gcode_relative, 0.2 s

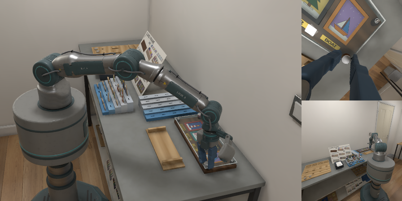R 696 -407 46, 7 -12 -99, 51 -85 14, 29. Base. Camera 278 -1373 974, 14 84 -52, 99 -14 3

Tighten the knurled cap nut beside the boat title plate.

G91 G1 X4.1 Y4.4 Z-0.1 A0.1 B-0.4 C22.4 S29.1
